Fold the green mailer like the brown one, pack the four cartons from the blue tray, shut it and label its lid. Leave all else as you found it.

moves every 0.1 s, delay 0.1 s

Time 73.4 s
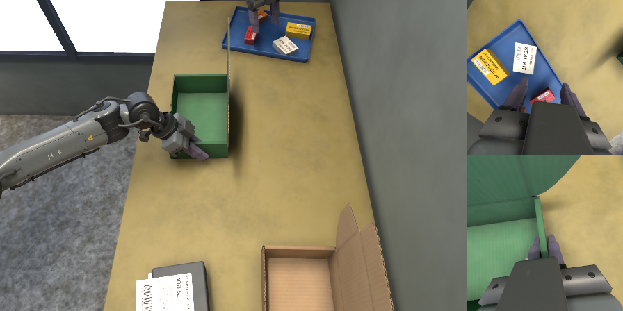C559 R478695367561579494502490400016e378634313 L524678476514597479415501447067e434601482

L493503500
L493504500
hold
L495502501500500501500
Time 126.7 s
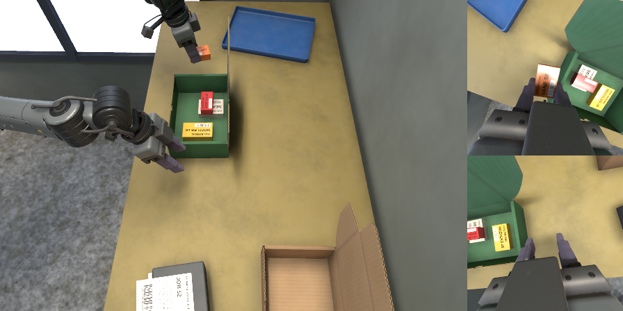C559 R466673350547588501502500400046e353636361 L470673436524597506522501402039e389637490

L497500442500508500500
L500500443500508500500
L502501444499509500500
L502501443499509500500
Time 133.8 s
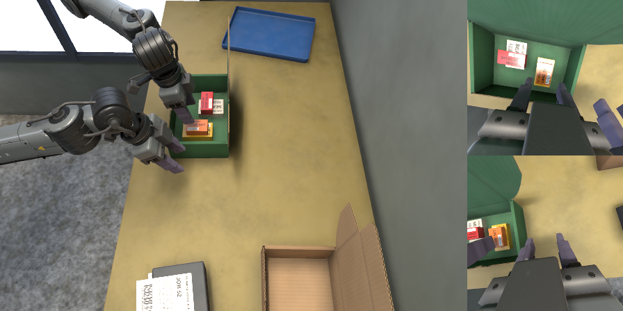C559 R466673349547588501502500400046e353638330 L470674386524597501501501400051e398633452

R495501495 L498500495500502500500 B501497510
R496500495500501500500 L498500495499502500500 B501497509
R497499496500502500500 L499499496500502500500 B501498508
R497500498 L499500498 B500498506
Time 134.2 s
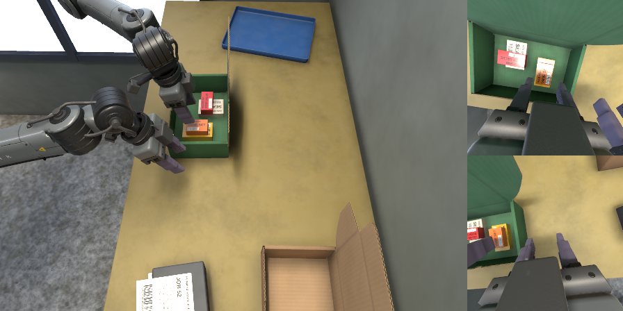C559 R466673349547588501502500400046e354638328 L470674386524597500501500400051e397633452

R498500498 L499500498500501500500 B500499504
L499500498
hold
hold
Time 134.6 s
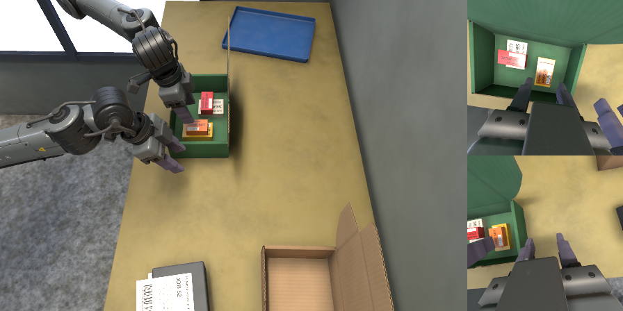C559 R466673349547588501502500400046e354638327 L469674386524597501500501400051e396633451

hold
hold
hold
R501497502499494495500 L500498505497505495497
R501495505498487491500 L500496511493511491500
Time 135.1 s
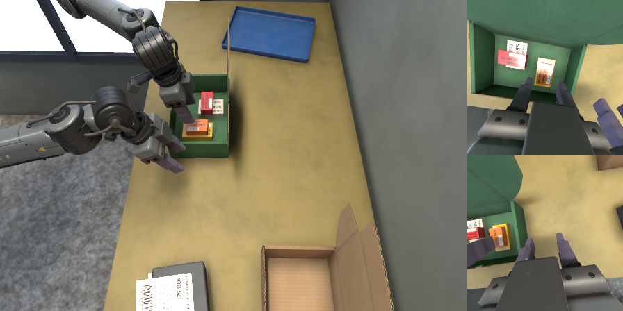C559 R466673349547588501502500400046e354638327 L470674386524597501500501400051e396633451

R500493508497485490500 L498496519492513489500
R501489510496485489500 L499493523493513488500
R503485511495485490500 L500491525494513488497
R504484512494485491500 L500491526494513488500
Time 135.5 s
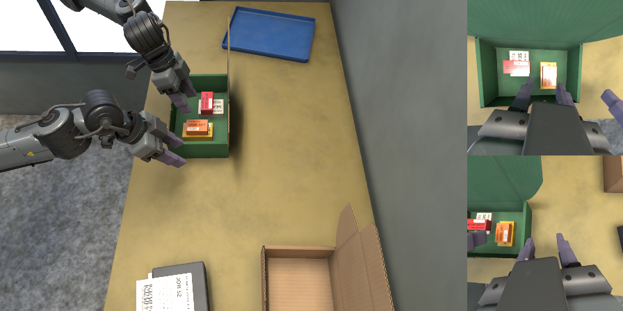C559 R467670353559581508522494403046e350636319 L469671393538591485482492402048e389636466

R505483513494485491500 L500491528495513488500
R505482512493485492500 L500491529497513488500
R506481510492485494500 L499491527498513488500
R507481508492484495500 L499490527498514488500
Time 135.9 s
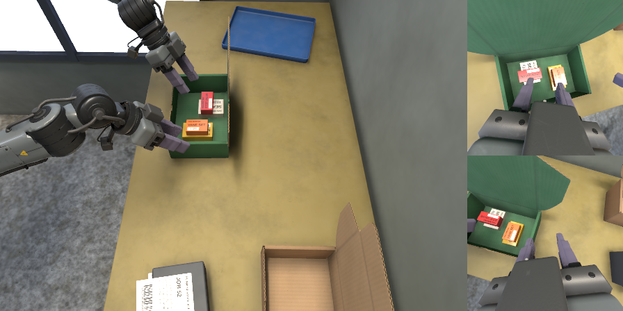C559 R468662358566574515542480411046e352633311 L469667405549582470461490408046e381635485

R508481506491484497500 L500490528500515489500
R508481505491484500500e529505508 L500491528502515490500
R510481503491485502500e542503508 L500491526503514492500
R510483500492487503500e553497501 L501490524504514493500
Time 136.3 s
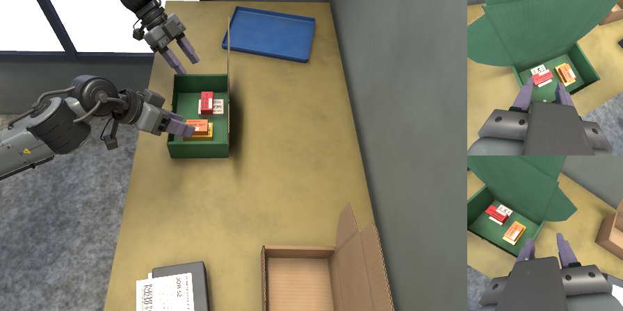C559 R471654361565573521561467428046e361634311 L469663417555573459441499419046e377629503

R509483499492487505500e563488490 L502489522506514495500
R509483498492487506500e570467465 L504488521507513497500
R511484497493488507500e571443443 L506485518508512498500
R510487494493489509500e565431444 L507483514509512500500
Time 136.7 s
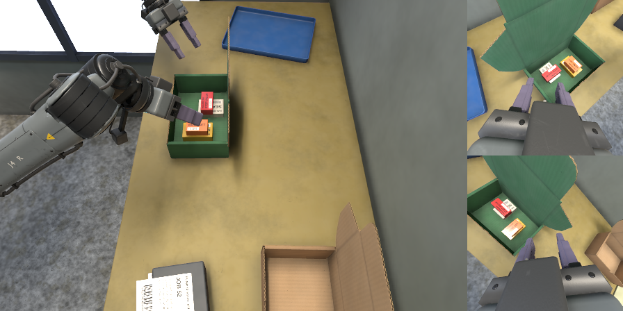C559 R475646362557579524575463446046e386628305 L469658428551572454426510434046e380622514

R510488493493489510500e555432462 L508482512509513501500
R514490495494488511500e547439480 L511479511510513503500e544478503
R518493496495487512500e543446493 L513477508511513505500e555469502
R521497496495487513500e538454504 L516475506512513506500e558463500
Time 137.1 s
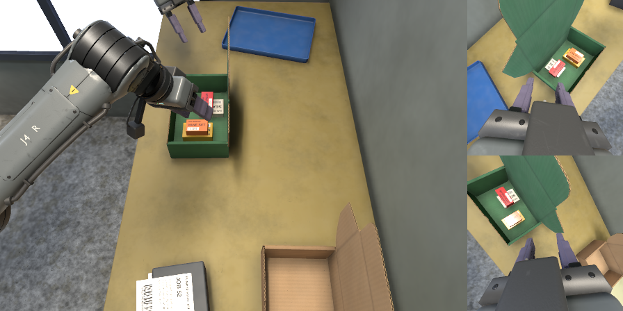C559 R480640359541588524588469464046e410600288 L473650433542579455414518451046e395614517

R521502497495487513500e535460512 L517477506512513507500e556458495
R519505499496487513500e533464518 L520483505511513508500e552455490
R518506500496487513500e531466523 L525491504511513509500e549451487
R515505500497487513500e530467527 L527499503510513509500e544452482
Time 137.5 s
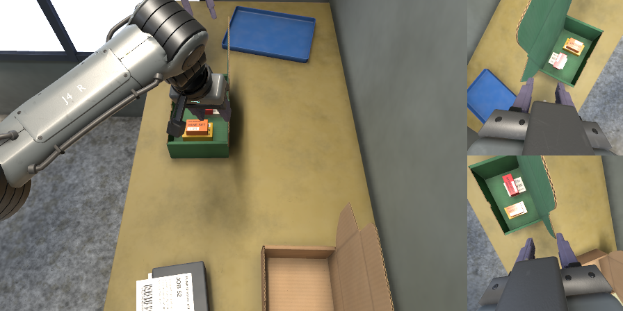C559 R489641358518596523598485484046e426582292 L480641436525589463405515472046e418597515

R512504499498488512500e526468528 L527504503510512509500e540456475
R507502498498493508500e516479519 L522507502510512510500e536458468
Re506492508 L518506501509512510500e532459465
L511503501506507506500e518474477
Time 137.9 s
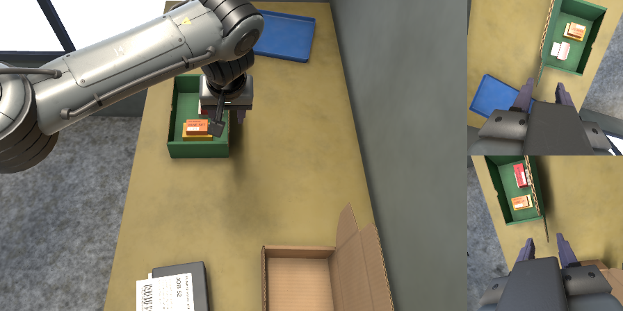C559 R495642358498598521600502501046e437569303 L491642437505597474400503493046e436577505

hold
hold
hold
hold
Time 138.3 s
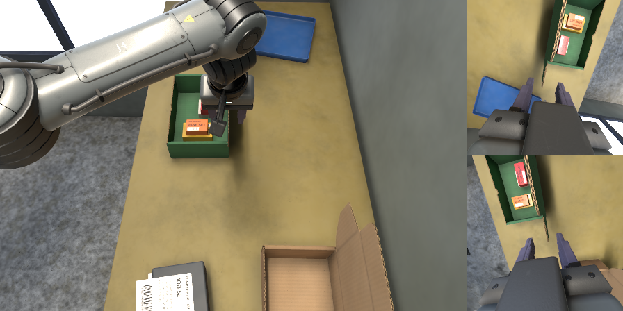C559 R494643358498598520600502501046e437569303 L494643437498598479400498499046e441570499

hold
hold
R500500499
hold
hold
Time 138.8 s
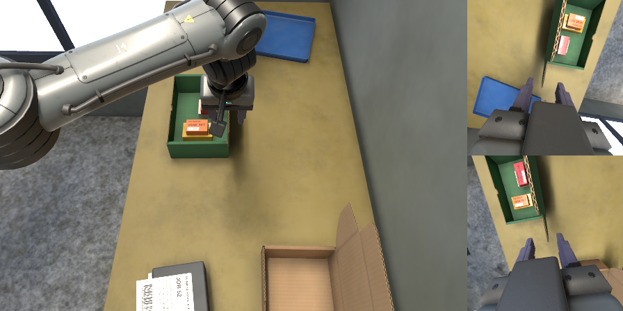C559 R495643357498598520600502501046e437569303 L494643437499598479400498499046e441570499

hold
R501512504500500500460e501499502 L501512499500500500460e501498498
R502524507500499500460e503498505 L501523497500500500460e502496496
R501524507500499500460e503498506 L500524497500500500460e502497496
R500517504e502497503 L500517497500500500460e502497496
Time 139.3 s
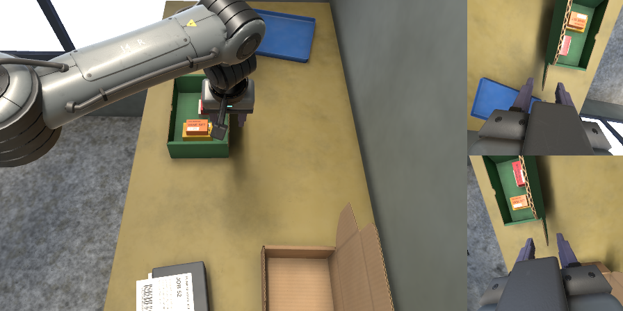C559 R495648359498598520600502501046e438569304 L494648436498598479400498499042e442570498

R500508502 L501508498500500500472
R500502501501500500465
hold
R499500500500502499500 L499501500500499499500
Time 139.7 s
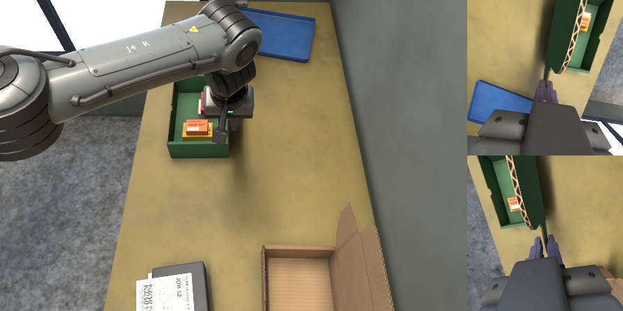C559 R495652360498598521600502501006e438568305 L495652436498598480400498499003e442569497

R495500500500508498500e495498489 L495501500500492498500e495499511
R491500500500515497500 L491501500500485497500e492500517
R489501501500518496500 L489501499499481496500
R489501501501519496500 L489501499499481496500
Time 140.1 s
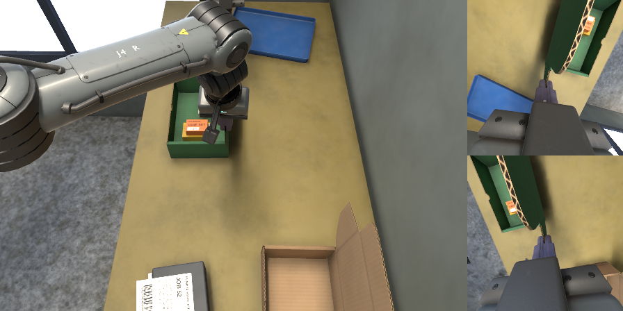C559 R493652360503598521599499489002e436568301 L493652436504598480401501488002e440569501

R489501502501519496500 L489502498499481496500
R490501502501519496500 L490502498498481496500
R490502503502519497500 L490502497498481497500
R490502503502519497500 L490502497498481497500
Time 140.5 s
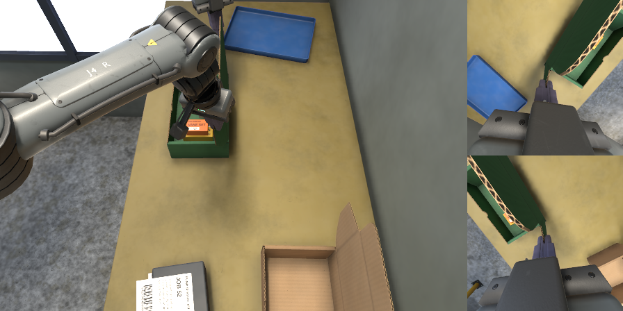C559 R488653361516597519592493462002e431572293 L488653435516597481409507460002e436572507

R490502503502519497500 L490503496498481496500
R490502504502519496500 L490503496497481496500
R491503504503519496500e495504496 L491503496497481496500
R491503504503519497500 L492503496497481497500
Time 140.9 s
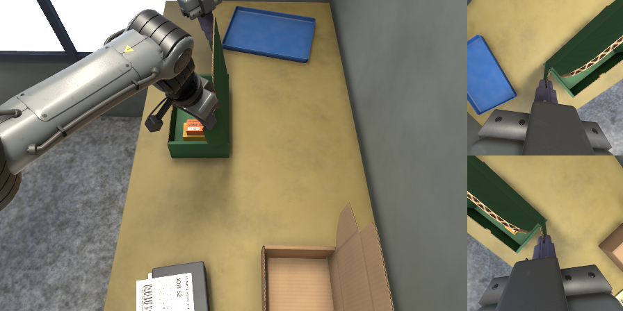C559 R484653362527595516577489437002e427575290 L484653433527595484424511435002e434575510

R492503504503518497500 L492503495497482497500
R492503505504518497500 L492503495497482496500
R492503505504519497500 L492503495496481496500
R492503505504519497500 L493503494496481496500
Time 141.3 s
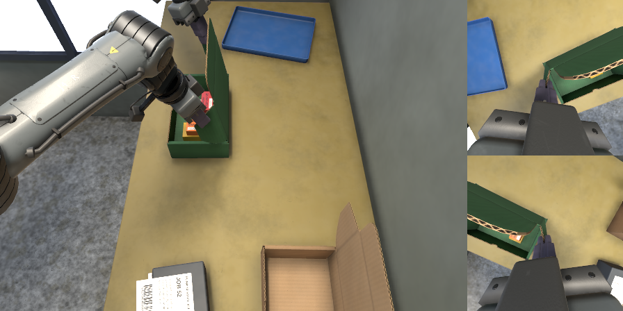C559 R481654364537592512556489418002e425578289 L480654431537592489446511416002e433579509

R493503506504518497500 L493503494495482496500e503506491
R494503506505518497500 L494503494495482496500
R494503506505518497500 L494503494495482496500
R494503506505518496500 L495504494495482496500
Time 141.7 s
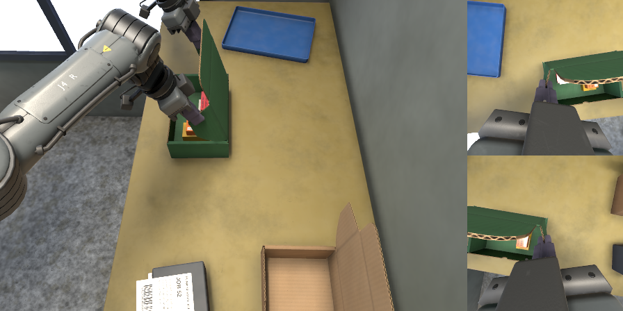C559 R477656367545589507530492405002e426582292 L477656429545589494472508404002e434582505

R493505506506517494500 L494505494494484494500
R492506505506514492500e497510504 L492507495495485492500
R490509504505510488500e492509497 L489510496496489488500
R488512503504507486500e490507492 L488512497497493485500e487525500
